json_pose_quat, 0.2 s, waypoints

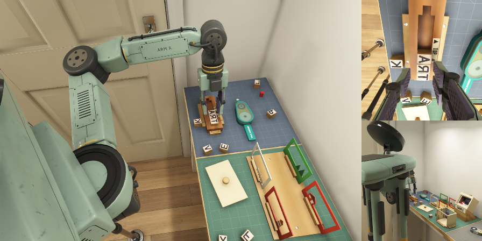R 632 88 78, -10 -18 -98, 86 -51 0, 37. Camera 281 -219 635, 34 49 -80, 77 -64 -6
{"arm": {"position": [0.632, 0.088, 0.078], "rotation": [0.051, 0.865, 0.490, -0.089], "gripper": 0.037}}

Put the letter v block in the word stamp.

{"arm": {"position": [0.589, 0.053, 0.088], "rotation": [0.030, 0.837, 0.544, -0.047]}}
